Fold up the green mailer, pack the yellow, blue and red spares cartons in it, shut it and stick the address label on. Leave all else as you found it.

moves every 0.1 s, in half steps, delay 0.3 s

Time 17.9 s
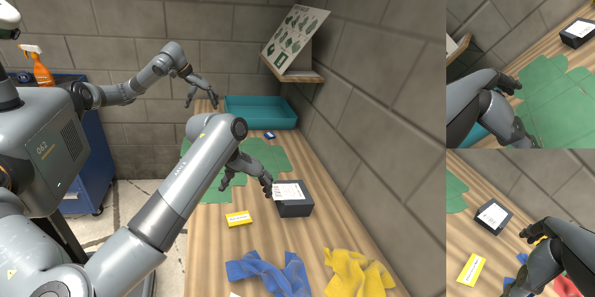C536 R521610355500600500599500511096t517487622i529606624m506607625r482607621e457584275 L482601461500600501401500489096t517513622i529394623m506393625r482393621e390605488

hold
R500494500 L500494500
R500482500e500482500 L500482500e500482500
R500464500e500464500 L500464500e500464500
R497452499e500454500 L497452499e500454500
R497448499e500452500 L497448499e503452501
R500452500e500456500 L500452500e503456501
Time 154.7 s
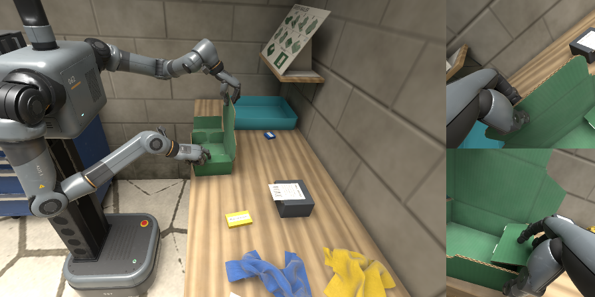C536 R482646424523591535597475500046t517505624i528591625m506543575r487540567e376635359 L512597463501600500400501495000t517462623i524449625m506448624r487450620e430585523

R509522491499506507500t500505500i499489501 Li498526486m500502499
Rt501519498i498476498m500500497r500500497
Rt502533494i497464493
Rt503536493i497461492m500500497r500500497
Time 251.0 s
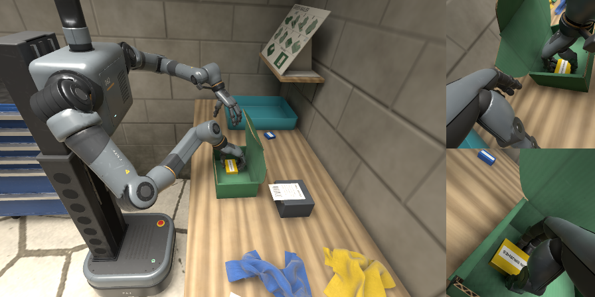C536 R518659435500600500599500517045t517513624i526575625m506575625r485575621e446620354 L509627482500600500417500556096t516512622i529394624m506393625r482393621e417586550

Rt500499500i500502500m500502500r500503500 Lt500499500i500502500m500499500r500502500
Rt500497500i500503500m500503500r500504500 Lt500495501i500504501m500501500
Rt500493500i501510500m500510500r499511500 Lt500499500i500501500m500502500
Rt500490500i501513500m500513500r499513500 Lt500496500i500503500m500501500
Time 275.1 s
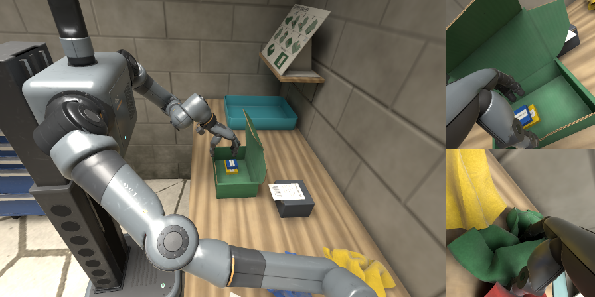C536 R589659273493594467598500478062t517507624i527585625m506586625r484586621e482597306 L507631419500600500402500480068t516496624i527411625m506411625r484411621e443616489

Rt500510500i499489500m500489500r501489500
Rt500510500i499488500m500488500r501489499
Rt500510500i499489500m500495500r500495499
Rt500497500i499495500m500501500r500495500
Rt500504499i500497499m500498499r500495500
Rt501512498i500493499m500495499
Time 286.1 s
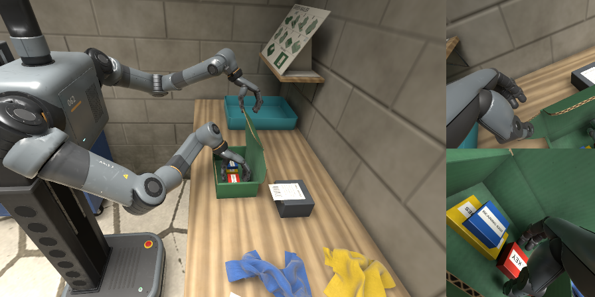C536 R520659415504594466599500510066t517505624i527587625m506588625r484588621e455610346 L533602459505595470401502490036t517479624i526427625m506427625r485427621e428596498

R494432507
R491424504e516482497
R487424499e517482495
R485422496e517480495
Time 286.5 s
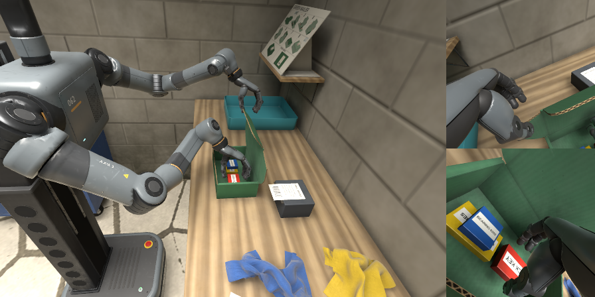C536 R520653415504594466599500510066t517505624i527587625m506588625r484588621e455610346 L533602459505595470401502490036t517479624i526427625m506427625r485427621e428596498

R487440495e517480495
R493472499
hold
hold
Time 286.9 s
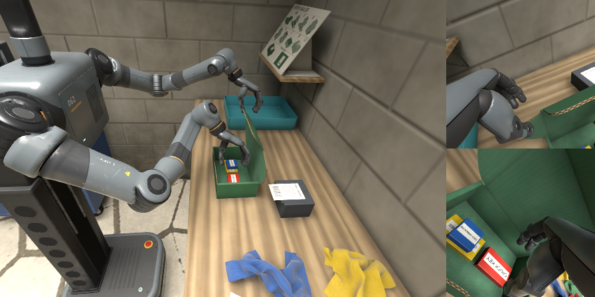C536 R517638415504594467599499511066t517506624i527587625m506588625r484588621e459606345 L533602459505595470401502490036t517479624i526427625m506427625r485427621e428596498

hold
R499484459512500501500t500505500i500495500m500494500r501494500
R500466417523500503500t500511500i499489500m500489500r501488500
R501460399526500504500t500511500i499488500m500488500r501488500
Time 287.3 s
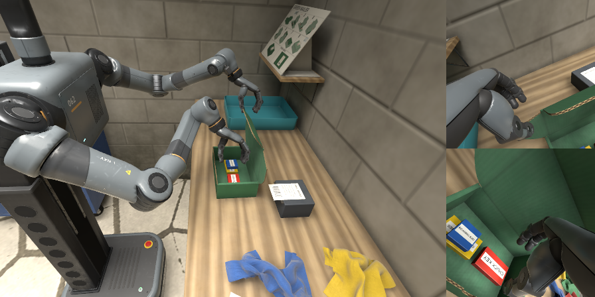C536 R516634415504594466599500510066t517506624i527587625m506588625r484588621e460605345 L533602459505595470401502490036t517479624i526427625m506427625r485427621e428596498

R501460399526500504500t500510500i499494500m500495500r500495500e471516399
R504458406528500503500t500503500i500495500m500495500r500496500
R511452412528500503500t500502500
R523446418528500503500i500498500m500498500
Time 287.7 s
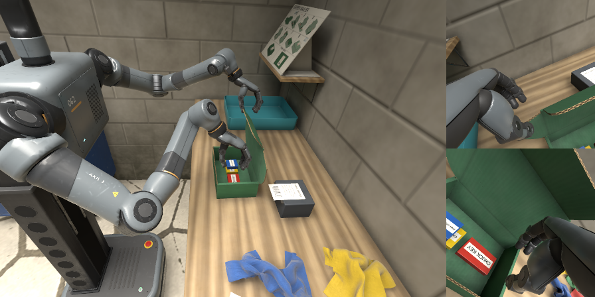C536 R516627399502598482599500511044t517516624i526576625m506577625r485576621e457609329 L533602459505595470401502490036t517479624i526427625m506427625r485427621e428596498

R534440424528500503500t501508499i500495499m500497499
R542436438530500504500t500502500i500499500m500499500
R550436454530500504500i500501500
R558446494525502502500
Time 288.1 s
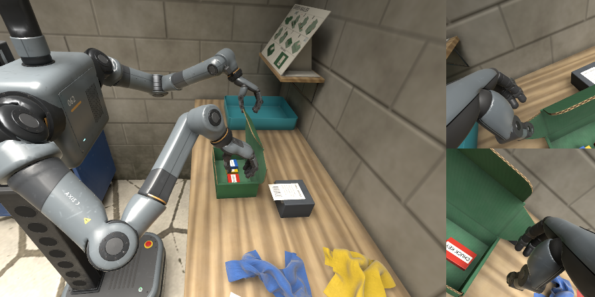C536 R520616381500600504599499511038t517519624i526573625m506574625r485574621e449611312 L533602459505595470401502490036t517479624i526427625m506427625r485427621e428596498

R565462537520502500500
R561478565515502500500
R552490573510502498500
R530496548
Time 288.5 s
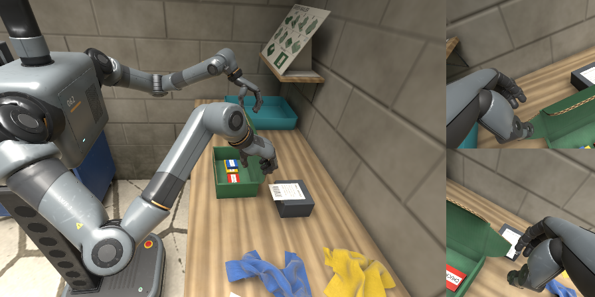C536 R531604376498597525599500511035t517521624i526573625m506573625r485573621e451608310 L533602459505595470401502490036t517479624i526427625m506427625r485427621e428596498

R508500518
hold
R499500498502500499500
R500500500
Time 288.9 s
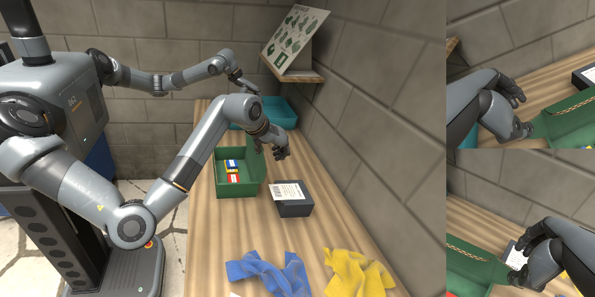C536 R540601388498595531599499510035t517521624i526573625m506573625r485573621e458604320 L533602460505595470401502489036t517479624i526427625m506427625r485427621e428596498

R501504502t500503500i500497500m500496500r500498500 L501504502t500496500i500503500m500503500r500503500
R499520503t500505500i500495500m500494500r500496500 L500520500t500494500i500505500m500505500r500505500
R500538504t500505500m500494500r500496500 L499538498m500505500r500505500
R500546504t500505500i500495500m500494500r500496500 L499546498t500495500i500505500m500505500r500505500
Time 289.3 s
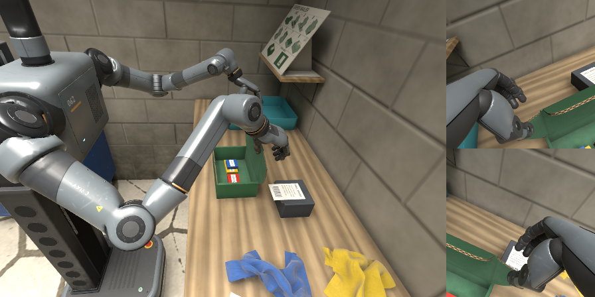C536 R540601388499595531599498510035t517521624i526573625m506573625r485573621e458604320 L533602459505595470401502490036t517479624i526427625m506427625r485427621e428596498

R500546504t500504500i500495500m500494500r500496500 L501546497t500495500i500505500m500505500r500505500
R501548506t500504500i500495500m500494500r500496500 L501546497i500505500m500505500r500505500
R501544506t500504500i500495500m500494500r500496500 L499544498t500495500i500505500m500506500r500505500
R499526503t500505500i500495500m500494500r500496500 L500526500t500495500i500505500m500506500r500505500
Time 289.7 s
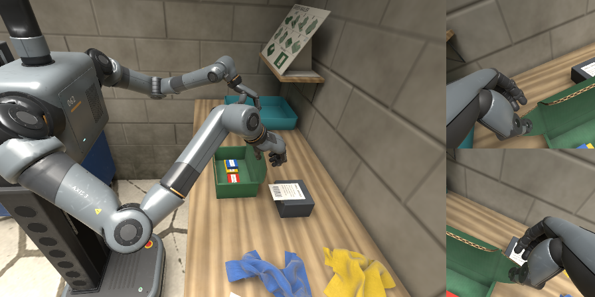C536 R541610388499595531599498510022t517527624i525567625m506565625r485568621e456607320 L533610459505595470401502490023t517473624i525433625m506434625r486433621e426599497

R500508500t500505500i500495500m500494500r500496500e502498495 L500508500t500495500i500505500m500506500r500505500
Rt500505500i499495500m500494500r500496500 Lt500495500i499505500m500506500r500505500
Rt500505500i499494500m500499499r500496500 Lt500495500i499505500m500506500r500505500
Rt500505500i499494500r500496500 Lt500495500i499506500m500505500r500505500
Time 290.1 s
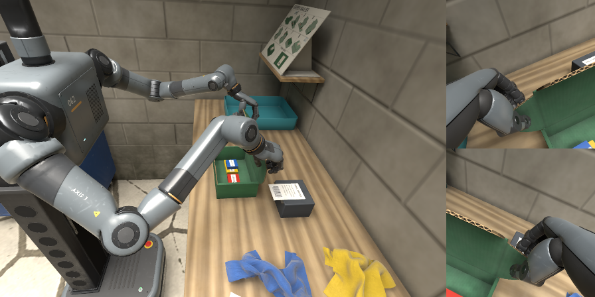C536 R541617390499595531599498510010t517532624i525560625m506557625r486563621e453610320 L533617459505595470401502490010t517467624i525439625m506441625r486440621e424602496

Ri500495500r500496500 Lt500499500i499506500m500501500r500505500
Rt501509497i500495498m500495499r501491500 Lt501490497i500505498m500504498r501506500
R498498501501504502500t502518493i499490495m500492498r501491500 L498500501500498500500t502480492i499508495m500506496
R496500500501516506500t503525488i499487492m500491496 L496500500498484505500t504473487i499511493m500508495r500505498
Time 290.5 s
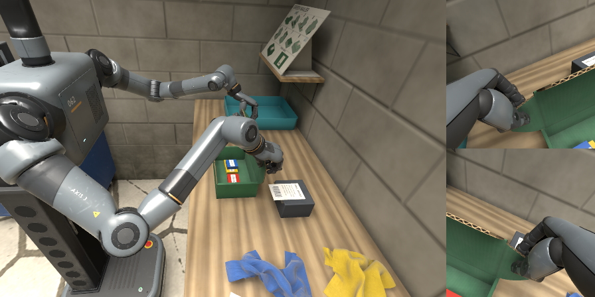C536 R541617389499595531599498510001t517537624i524554625m506555624r486558621e453610319 L533617459505595470401502490001t517463624i524445625m506446626r487446621e424602496

R493498499500528511500i499487493r500496498 L493500499496472511500t503474488i499512494r500505498
R491498500502532514500t503525489i499485494m500491497r500495498 L490500498495466513500i499514494m500509496
R489500500502534514500i499486494r500496498 L490500498496464515500
R489500500502534514500i499486494 L490500498495464513500i499513495r500505498
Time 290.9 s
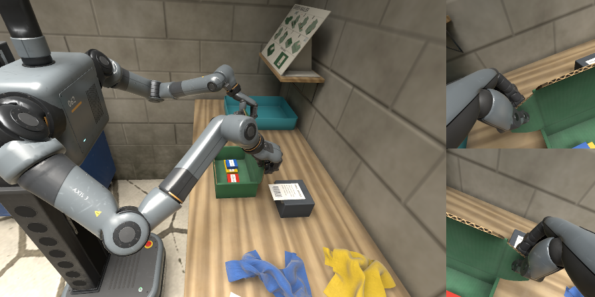C536 R540617389498595532600501502000t517539623i524553624m506553624r487552622e454610320 L533618459505595469402499482000t517460623i524446624m506447624r487449622e424603496

R490500502504534514500m500492496 L492500497493464514500
R492500501506534513500 L492502497490466513500
R491500504506534513500 L491502495490466513500
R491500504506534515500i499488495 L491502495492464512500
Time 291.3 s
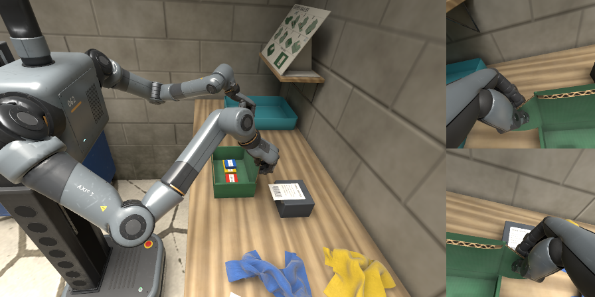C536 R538617390496594534596512477000t517538623i524552624m506552625r487552621e455610325 L531617458504594467411489457000t516461623i524447624m506447625r487448622e426604493

R491500504506534515500 L491502495492464512500
R492500506507534512500 L493502494490466511500
R493500505509534511500 L493502494487466510500
R492500506510534513500 L490502493487466510500
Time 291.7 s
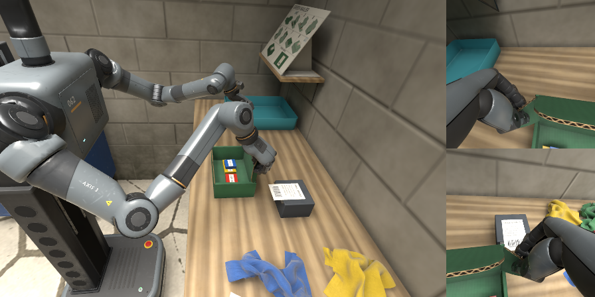C536 R536617390497592539586523454000t516538624i524552624m506552625r487552621e455611331 L529617457506592462427478436000t516462623i524447624m506448625r487449622e429605490

R492500506509532511500e504494514 L492504492486468508500
R495502504508520508500e504494500 L496504495492480506500
Lt504472488i499510495m500508496r500505498
hold
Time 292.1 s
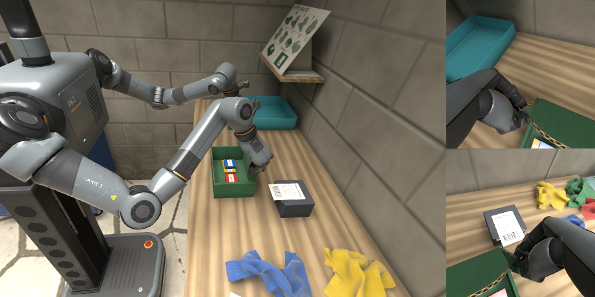C536 R534617392500589545569533435000t516537624i524552624m506553625r487552621e455611337 L527617455510590457447468421000t516463624i524448624m506447625r487449621e432607486

Rt505527488i499489495m500491496r500496498 L499502498494500501500
hold
hold
R504500498500486496500t503521492i499492496m500493497r500498499 L503502503501514497500t503479492i499508497m500506498r500504498
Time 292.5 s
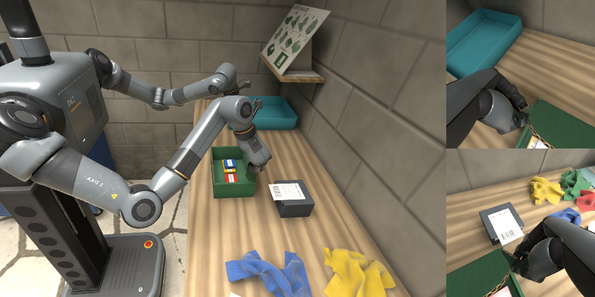C536 R534617392501589546565534432000t516537624i524552624m506553625r487552621e456610337 L527617455511589457452467419000t516463624i524448624m506447624r487449621e432607484

R507500497496472491500t501507498i500497499m500498499r500499500 L507502506506530493500t501493498i500503499m500502499r500501499
R507500497494468492500t500499500i500501500m500501500r500501500 L507502506507536490500t500501500i500499500m500499500r500499500e487490525
R507500497493466490500t500499500i500501500m500502500r500502500 L507502506507534490500t500501500i500499500m500498500r500498500
R509500496493466490500t500498500i500502500m500503500r500503500 L509500505508534492500t500502500i500498500m500497500r500498500
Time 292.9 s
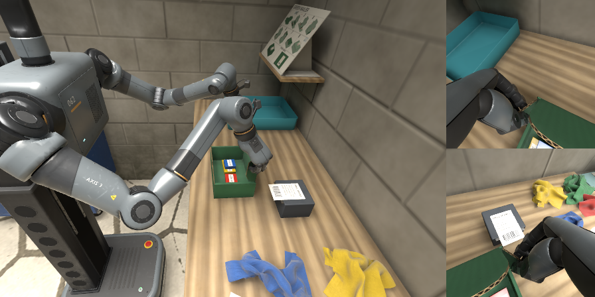C536 R535617391500590544571531437000t517537624i524552624m506552624r487552621e456610336 L527617455510590458446469422000t517463624i524447624m506447624r487449621e432607485

R509496496493468490500t500498500i500502500m500503500r500503500 L508496503509534491500t500502500i500497500m500497500r500497500
R505480496496474491500t500495499i501507500m500507500r499507500 L504480505508526492500t500505499i501494500m500493500r500495500
R502462495497482493500t500493499i501510500m500510500r499510500 L501462506504518494500t500507500i501491501m500491501r499490499
R499448494498490495500t500495500 L498448505502512495500t500505500r499491500
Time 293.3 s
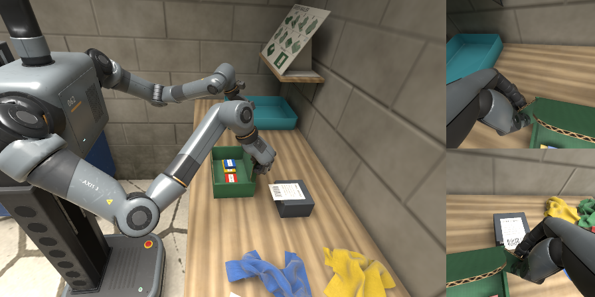C536 R536617390496592538587522455003t517534624i524554624m506555624r487555621e456610330 L529618457505592462426478437004t516466624i524446624m506445624r487446621e430605489

R498448490502494495500t500498500 L495448509499508494500m500496500r499493500
R497464479515494489500i500502500 L493462518490506487500i500498500
R496484467526496484500e466530458 L489482529480504478500
R494496461529498483500 L484496533475504474500i500499500
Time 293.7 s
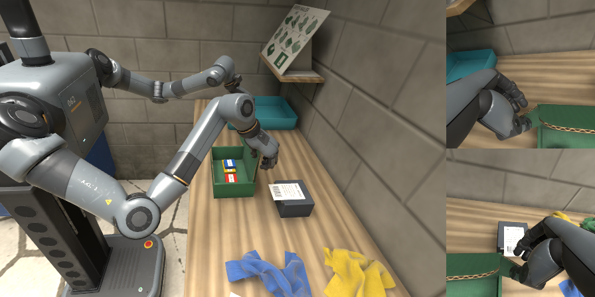C536 R537608389496593536593516466019t516528623i525563624m506565624r486564621e458607328 L529609458504593464417483447019t516472624i525437625m506436625r486437621e430602492

R494500461531496482500 L485500535473502475500
R495504463533496481500 L487504534473502475500
R496508462533498481500 L489506535473502475500e436534500
R497512464531498482500 L489510533473504475500
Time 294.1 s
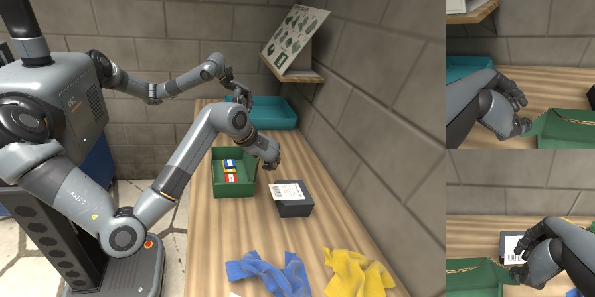C536 R536605383506585552595511472020t516528623i525565624m506565624r486565621e452612320 L527605464517585451413489452020t516472624i525435625m506435624r486434621e421606495

R496520467529498481500 L488520532475504474500
R495552478522498486500 L490552522481500482500
R493578490512500493500 L493578510489500490500
R497558499505500498500 L496556502496500495500
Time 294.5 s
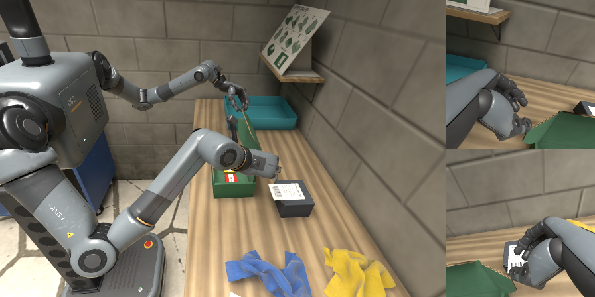C536 R536606376515569571597503476020t516528623i525565624m506565624r486565621e437622314 L525607471531569434410497456020t516472624i525435625m506435624r486434621e408614495

R500520500 L500520500
hold
L499500498
R500500500
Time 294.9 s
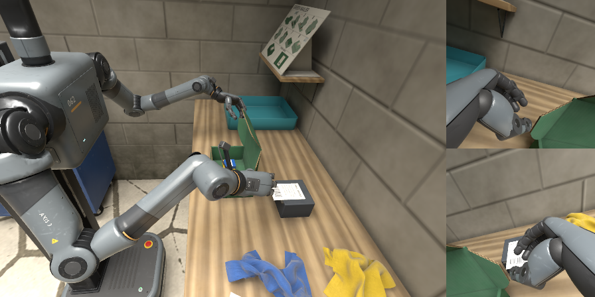C536 R535617374518561577597500477020t516528623i525565624m506565624r486565621e425628314 L524618473535561429410501456020t516472624i525435625m506435624r486434621e399620491

hold
hold
R501502502 L499498498
L499498498
hold
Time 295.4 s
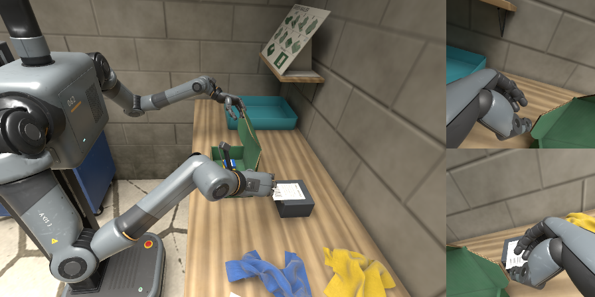C536 R535617374518561577597500477020t516528623i525565624m506565624r486565621e425628314 L524618473535562429410500456020t516472624i525435625m506435624r486434621e399620490

hold
R498498505t500504500i500497500m500496500r500495500 L499500494t501495500i500505500m500505500r500504500
R494498511 L497500488
R493500514t500504500i500497500m500496500r500495500 L496500486t500495500i500505500m500505500r500504500
R493500514t500503500i500497500m500496500r500495500 L496498486t500495500i500505500m500505500r500504500
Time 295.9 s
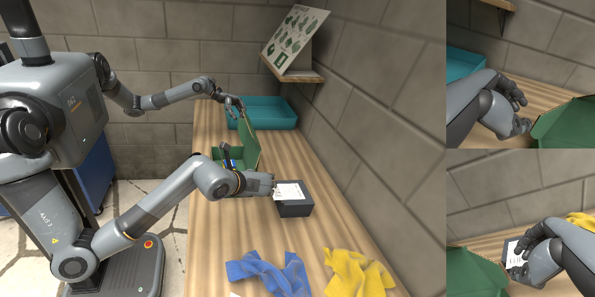C536 R535618374518561577597500477020t516528623i525565624m506565624r486565621e425628314 L524618472535562430410500456020t516472624i525435625m506435624r486435621e399620490

R493498514t500503500i500497500m500496500r500495500 L496498486t500496500i500505500m500505500r500504500
R492498512500502500500t500503500i500497500m500496500r500495500 L497500488t500495500i499505500m500505500r500504500
R492500512t500503500i500497500m500496500r500495500 L499500487t500495500i499506500m500505500r500504500
R493500514t500503500i500497500m500496500r500496500 L495500485500502500500t500495500m500504500r500504500
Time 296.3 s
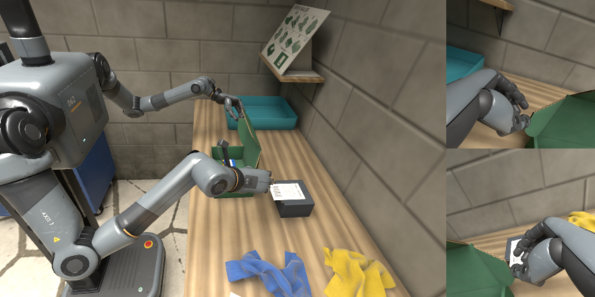C536 R534618377518561577597500477011t517533623i525561624m506560624r486559621e425628316 L523618470535562429410500456008t517466624i525441625m506441625r486439621e399621490

R487500515500494500500t500504500i500496500m500495500 L488500483500506500500t500498499i500502499m500501499r500505500
R477500512500490500500t500504500i500496500m500496500 L481500482500512500500t501496498i500504498m500501499r501508500
R475500513500486500500t500504500i500501500 L480500480500516500500t501495498
R477498517500484500500t501503499i500499499m500500499r500498500 L481498478500516500500t501497499i500503499
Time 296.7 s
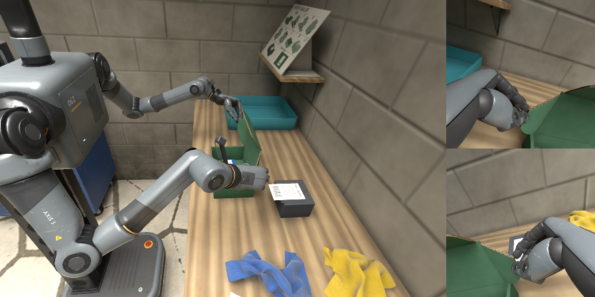C536 R532617380519561577597500477002t517537623i524557624m506555624r487552621e424629317 L522618466534562429410500457000t517460624i524447625m506448625r487445621e398622489

R480498520500482500500t501507497i500496498m500500499 L485498476500518500500
R482500523500480500500t501510496i499493498m500498499 L490498474500520500500
R486498528500480500500t501507497i499494498 L494498472500520500500
R491498530500480500500t501503499m500499500 L498500470500520500500
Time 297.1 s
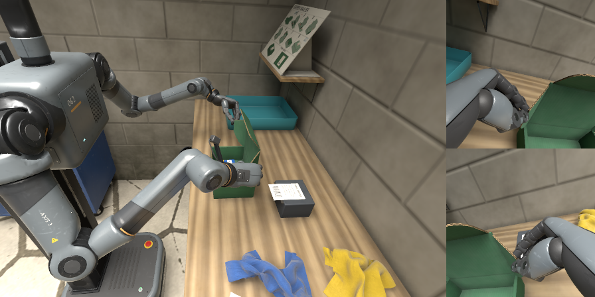C536 R527617383510562578599500487001t517538624i524558625m506553624r487551621e423629315 L518618462526562426406500467000t517459623i524448625m506448624r487452621e396621490

R496500530500480500500 L502500471500518500500t501497499r500496500
R498502529500484500500t501503499i500497499 L505500472500514500500t501496499i500503499
R499500531500488500500t500501500i500499500m500501500 L505500472498512501500t501495499
R498500529500490500500r500501500 L503500472498510501500t501494498i500504499
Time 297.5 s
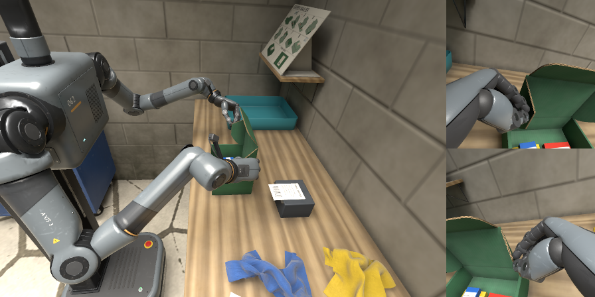C536 R524617389499562579600500502000t517541622i524555624m506551624r487550621e426627313 L516618456515562423402501481000t517459623i524448624m506448624r487452621e399619492

R499500518 L503500483t501492497i500505498m500501499
Rt501502499r500501500 Lt501492497m500502499
Rt501504499i500499500m500499500r500501500 L500500500t501499499i500502499m500500501
Rt501505499 Lt501499500m500500501
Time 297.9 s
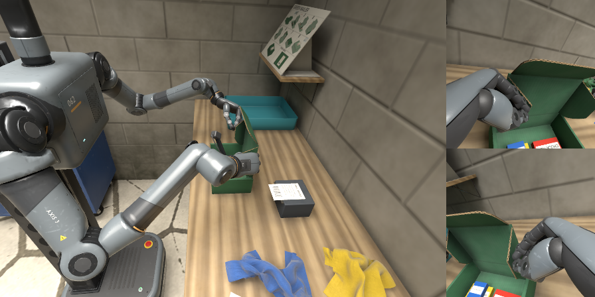C536 R523617395492562578599500510000t517541622i524553623m506552624r487550621e430626314 L517618450509561421401500489000t516459623i524448625m506448624r487449621e402618492

Rt501505498i500498499m500498499 Lt501499500i500501500
R500500500t501507498i500497499m500498499
R501500502t501506498 L501502502
Rt500499500i500500501m500500501 L503502503
L503502503
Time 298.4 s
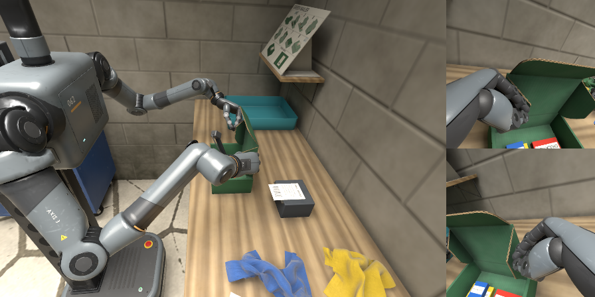C536 R523617395492562578599500511000t517542622i524553624m506552624r487551621e430625314 L517618450508561421401500489000t516460623i524449624m506448624r487449621e403619491

Lt501497499i500502499
Rt500502500i500500499m500499499
R499500503t501506499i500498499m500498499
Rt501508498i500496499m500498499 Li500501500
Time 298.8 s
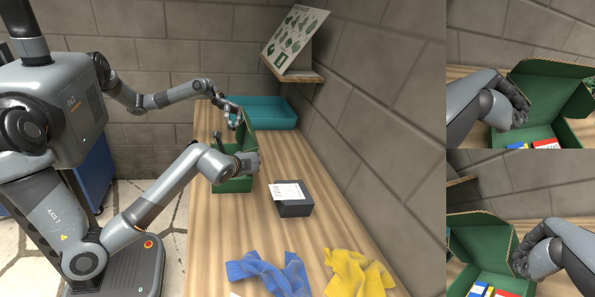C536 R523617395492562578599500511000t517541622i524553624m506552625r487551621e430625315 L517618450508561421401500489000t516460623i524449625m506448624r487449621e403618491

R501500488500504500500t501503499i500500499m500502500r500504500 L497500512500494500500t501502500i500497500m500496500r500496501
R502500471500512500500t500489501i501511501m500509501r499512501 L493500529500488500500t500513501i501486502m500488501r499488501
R502500460500516500500t500476502i502521501m500521502r498522501 L494500540500484500500t500522501i502478501m500477501r498477501
R502500460500516500500t500475501i502518501m500522500r499516500 L494500540500484500500t500521501i502475501m500483500r498482500
R506500460500516500500i501515500m500516499r499509499 L497500538500486500500t500513500i502483498m500487499r499490499
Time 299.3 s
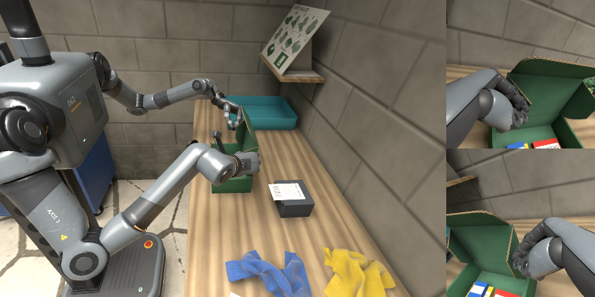C536 R523617394493562578600500509000t517542622i524554624m506552624r487552621e430626314 L517618451510561422401500488000t516460623i524448624m506447624r487448621e402619491

R510502458500514500500i501507499r499507499 L503500540500486500500i501489498r499494499
R516502467503506501500i500503500 L509502535
R521500478504496500500 L514500527496504500500i500501500
R526502490505486502500 L522502514494514501500i500504501
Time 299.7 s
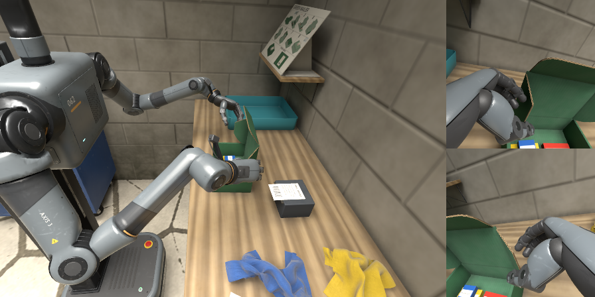C536 R524617387501562579600500499036t517520624i526573625m506573625r485571622e425627313 L516618459518561423403500478038t516481624i526425626m506427625r485427622e398619492

R526504504505478502500 L527504501494522501500
R526504510507476501500 L527502497493526499500
R525504511507476501500 L526500495491526500500
R523502512507474501500 L525500493491524500500
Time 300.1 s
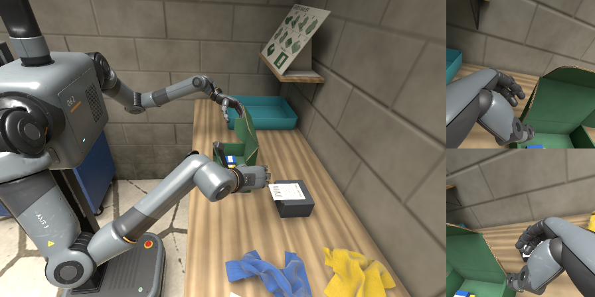C536 R528617381502560580600500497045t517516624i526578625m506577624r485577621e427625310 L519618466519560422403500476046t516484624i527420624m506423624r485423621e400617493

R523502512507474501500 L525502493493524499500
R525502511507474501500 L525502493493526499500
R525502511508474503500 L527502492493526499500
R517500508507482501500 L520502496496518500500
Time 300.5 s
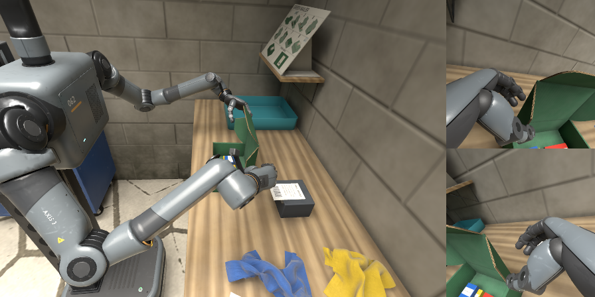C536 R533618383484555582598501519045t517516624i526578625m506577624r485578621e436620310 L525619464502554416400499497045t516484624i526422625m506423624r485422621e412613493

R506500504 Lt501499500
hold
L496496500
hold
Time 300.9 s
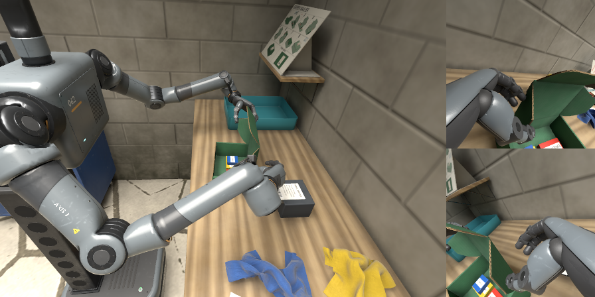C536 R538619386468550581593501536045t517516624i526578625m506577624r485578621e446615314 L530620463486550414401499515045t516484624i526422625m506423624r485422621e425608490

hold
L502502499
R499502498 L502502499
Lt499500500
